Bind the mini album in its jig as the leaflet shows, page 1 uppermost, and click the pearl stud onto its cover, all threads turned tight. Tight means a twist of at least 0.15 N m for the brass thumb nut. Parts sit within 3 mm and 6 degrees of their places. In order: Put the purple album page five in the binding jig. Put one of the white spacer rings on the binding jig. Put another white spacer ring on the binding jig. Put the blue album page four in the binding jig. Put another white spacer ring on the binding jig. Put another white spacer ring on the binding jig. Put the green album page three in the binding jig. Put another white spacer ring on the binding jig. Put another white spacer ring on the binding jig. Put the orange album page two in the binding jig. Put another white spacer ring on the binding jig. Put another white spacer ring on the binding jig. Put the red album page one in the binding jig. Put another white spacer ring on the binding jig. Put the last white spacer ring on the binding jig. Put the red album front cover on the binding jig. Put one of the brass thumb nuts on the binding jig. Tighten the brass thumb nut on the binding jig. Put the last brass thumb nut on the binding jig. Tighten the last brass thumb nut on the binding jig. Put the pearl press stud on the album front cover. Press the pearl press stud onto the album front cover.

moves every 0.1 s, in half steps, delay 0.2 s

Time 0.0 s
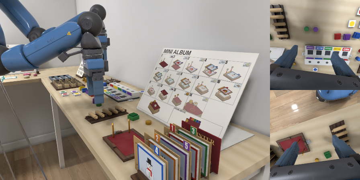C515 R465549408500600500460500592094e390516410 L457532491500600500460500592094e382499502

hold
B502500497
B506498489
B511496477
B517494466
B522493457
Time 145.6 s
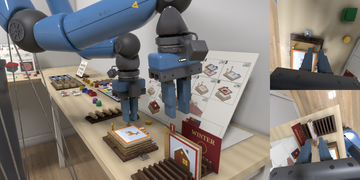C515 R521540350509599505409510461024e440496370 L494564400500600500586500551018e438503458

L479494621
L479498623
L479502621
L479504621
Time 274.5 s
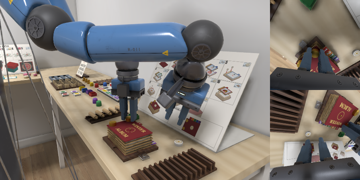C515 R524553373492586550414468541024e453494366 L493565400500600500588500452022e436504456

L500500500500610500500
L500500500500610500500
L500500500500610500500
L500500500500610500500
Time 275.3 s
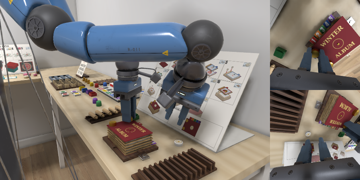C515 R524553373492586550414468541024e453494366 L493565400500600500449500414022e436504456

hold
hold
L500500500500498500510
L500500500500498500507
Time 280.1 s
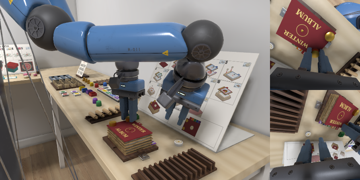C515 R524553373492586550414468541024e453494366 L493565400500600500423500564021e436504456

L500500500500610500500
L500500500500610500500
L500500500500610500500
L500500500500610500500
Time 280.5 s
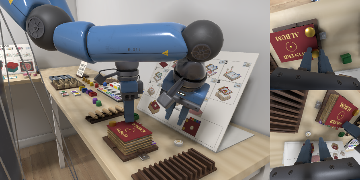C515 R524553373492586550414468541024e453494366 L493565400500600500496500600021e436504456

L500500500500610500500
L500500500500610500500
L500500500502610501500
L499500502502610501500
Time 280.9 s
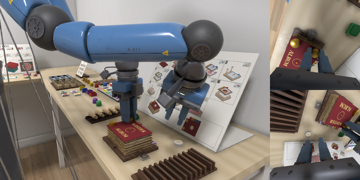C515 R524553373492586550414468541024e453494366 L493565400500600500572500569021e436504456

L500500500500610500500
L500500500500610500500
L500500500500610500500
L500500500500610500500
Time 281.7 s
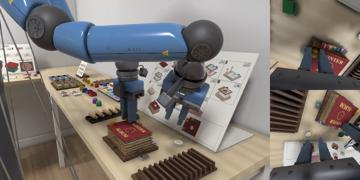C515 R524553373492586550414468541024e453494366 L493565400500600500561500420021e436504456

L500500500500610500500
L500500500500610500500
L500500500500602500500
L500500500500562500500
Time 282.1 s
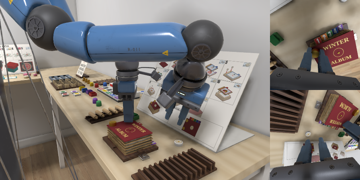C515 R524553373492586550414468541024e453494366 L493565400500600500481500402021e436504456

L500500500500522500500
hold
hold
L500500500500500500510
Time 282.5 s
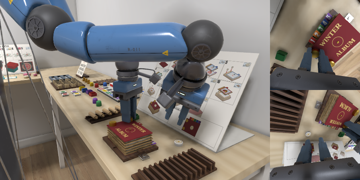C515 R524553373492586550414468541024e453494366 L493565400500600500445500416021e436504456

L500500500500500500508
hold
hold
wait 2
L498498499500492500500
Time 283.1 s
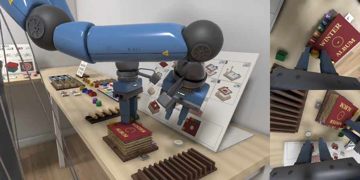C515 R524553373492586550414468541024e453494366 L493565400500600500445500416030e436504456

L498498499500458500500
L499500502500420500500
L499500502500404500500
L500500500500402500500
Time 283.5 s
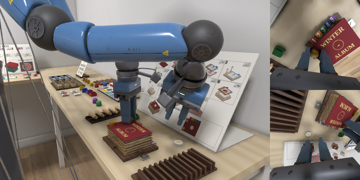C515 R524553373492586550414468541024e453494366 L493565400500600500465500406029e436504456

L500498500500402500500
L500498500500400500500
L500500500500400500500
L500500500500402500500
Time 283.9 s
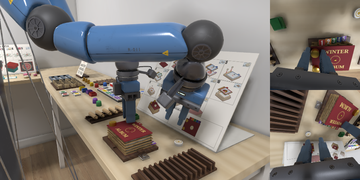C515 R524553373492586550414468541024e453494366 L493565400500600500539500408029e436504456

L500498500500402500500
L498498499500408500484
L498500499500442500500
hold
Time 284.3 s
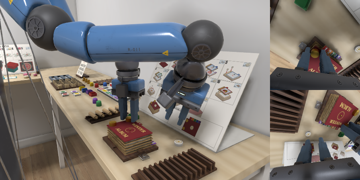C515 R524553373492586550414468541024e453494366 L493565400500600500591500459029e436504456

hold
L499500502500508500500
L499500502500542500500
L500500500502580501500
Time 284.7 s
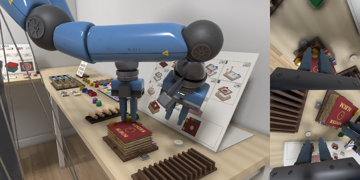C515 R524553373492586550414468541024e453494366 L493565400500600500597500475022e436504456

L500500500502596501500
L500500500500598500500
L500500500500598500500
L500500500500598500500
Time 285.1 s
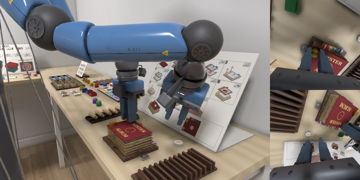C515 R524553373492586550414468541024e453494366 L493565400500600500566500425022e436504456

L500500500500598500500
L500500500500600500500
L500500500502600501500
L500500500502592501500
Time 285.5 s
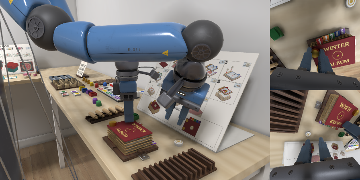C515 R524553373492586550414468541024e453494366 L493565400500600500496500400022e435504456

L500500500500556500500
L500500500500520500500
hold
hold
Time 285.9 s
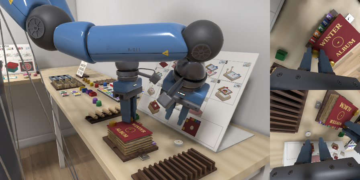C515 R524553373492586550414468541024e453494366 L493565400500600500446500416022e436504456

L500500500500498500510
L500500500500498500507
L500500500500500500500
hold
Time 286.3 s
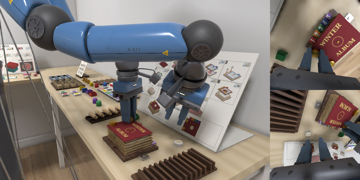C515 R524553373492586550414468541024e453494366 L493565400500600500445500416022e436504456

L500500500500492500500
L498500499500454500500
L498500499500412500500
L500498500500394500500
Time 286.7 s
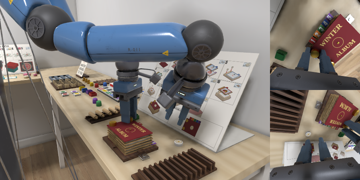C515 R524553373492586550414468541024e453494366 L493565400500600500452500412029e436504456

L499498502500390500500
L499500502500390500500
L500500500500390500500
L500498500500390500500
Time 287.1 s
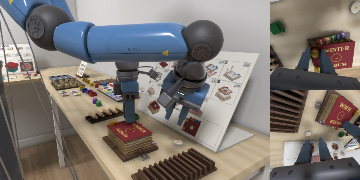C515 R524553373492586550414468541024e453494366 L493565400500600500529500404029e436504456

L500500500500390500500
L500500500500390500500
L500498500500390500500
L498498499500390500500
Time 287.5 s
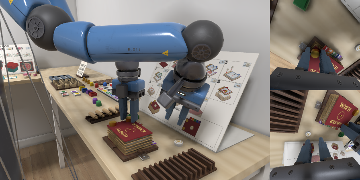C515 R524553373492586550414468541024e453494366 L493565400500600500591500459029e436504456

L498500499500390500500
L499500502500392500500
L499500502500390500500
L500500500500390500500
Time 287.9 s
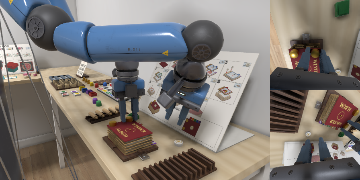C515 R524553373492586550414468541024e453494366 L493565400500600500592500540029e436504456

L500500500500390500500
L500498500500390500500
L500498500500390500500
L500498500500392500500
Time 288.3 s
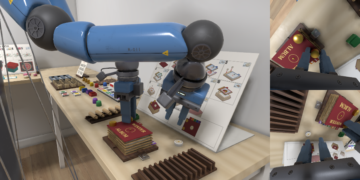C515 R524553373492586550414468541024e453494366 L493565400500600500531500595029e436504456

L498500499500390500500
L498500499500390500500
L500500500498390499500
L500500500498390499500
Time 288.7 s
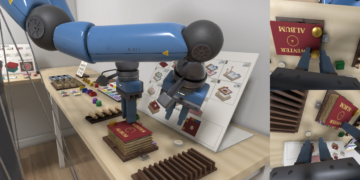C515 R524553373492586550414468541024e453494366 L493565400500600500450500586029e436503456

L499500502500390500500
L499498502500390500500
L500498500500390500500
L500500500500392500500
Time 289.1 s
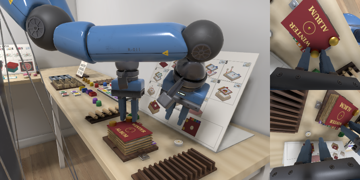C515 R524553373492586550414468541024e453494366 L493565400500600500402500520029e436504456

L500500500500398500484
L500500500500436500500
hold
hold
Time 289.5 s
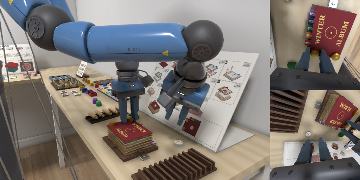C515 R524553373492586550414468541024e453494366 L493565400500600500416500446029e436504456

L498498499500500500500
hold
L500498500500508500500
L499500502500548500500
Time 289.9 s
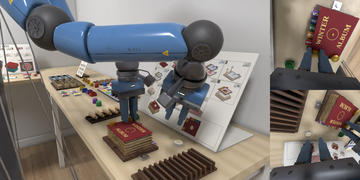C515 R524553373492586550414468541024e453494366 L493565400500600500418500443021e436504456

L499500502500588500500
L499500502500606500500
L500500500500610500500
L500500500500610500500
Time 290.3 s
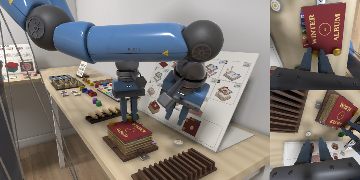C515 R524553373492586550414468541024e453494366 L493565400500600500401500485021e436504456

L500500500500608500500
L500500500500608500500
L500500500500610500500
L500500500500610500500
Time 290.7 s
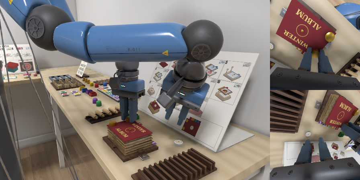C515 R524553373492586550414468541024e453494366 L493565400500600500423500563021e436504456

L500500500500610500500
L500500500500610500500
L500500500500610500500
L500500500500610500500
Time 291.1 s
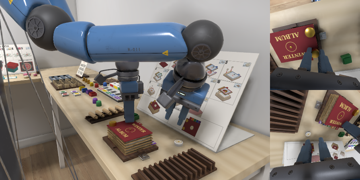C515 R524553373492586550414468541024e453494366 L493565400500600500496500600021e436504456

L500500500500610500500
L500500500500610500500
L500500500500610500500
L500500500500610500500
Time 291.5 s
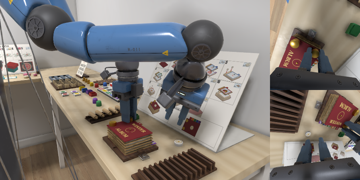C515 R524553373492586550414468541024e453494366 L493565400500600500572500569021e436504456

L500500500500610500500
L500500500500610500500
L500500500500610500500
L500500500500610500500
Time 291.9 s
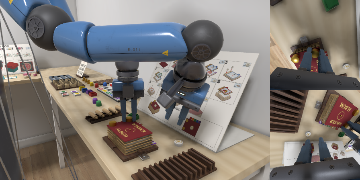C515 R524553373492586550414468541024e453494366 L493565400500600500600500492021e436504456

L500500500500610500500
L500500500500610500500
L500500500500610500500
L500500500500610500500
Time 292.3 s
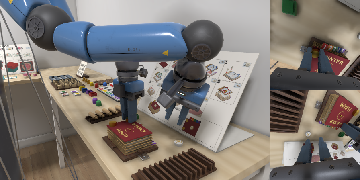C515 R524553373492586550414468541024e453494366 L493565400500600500561500421021e436504456

L500500500500610500500
L498500499500610500500
L498500499500602500500
L499500502500564500500
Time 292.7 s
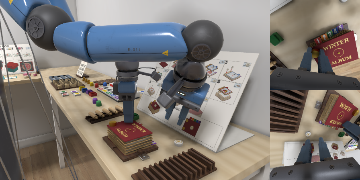C515 R524553373492586550414468541024e453494366 L493565400500600500481500402021e436504456

hold
hold
hold
L497500501500502500510
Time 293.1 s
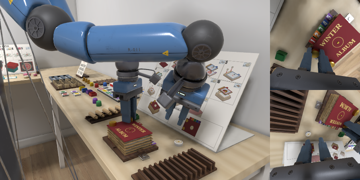C515 R524553373492586550414468541024e453494366 L493565400500600500446500416021e436504456

L497500501500502500508
hold
hold
L500500500
hold
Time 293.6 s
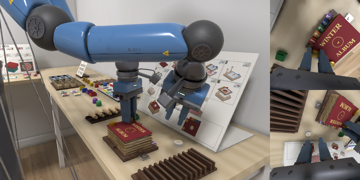C515 R524553373492586550414468541024e453494366 L493565400500600500445500416025e436504456

L500498500500492500500
L500498500500456500500
L500500500500420500500
L500500500500406500500
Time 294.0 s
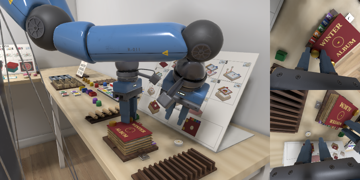C515 R524553373492586550414468541024e453494366 L493565400500600500447500415029e436504456

L500498500500402500500
L500498500500400500500
L500498500500400500500
L500500500500402500500
